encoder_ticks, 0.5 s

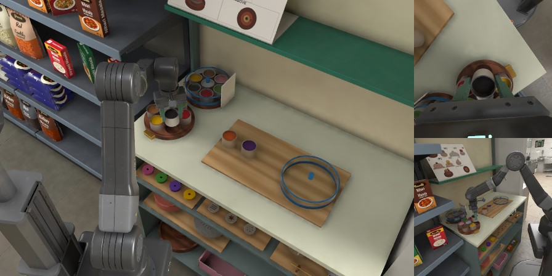R joints -93 46 70 0 64 -21, 94 582 99, 0 0 -100, -91 -40 0, 55. Torso joints 471. Base. Camera 361 -458 1200, -8 65 -75, 99 12 0
989,2574,2840,2047,2779,1813,55,471,0,0,2048

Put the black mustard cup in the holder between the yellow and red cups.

989,2607,2860,2047,2726,1812,50,471,0,0,2048
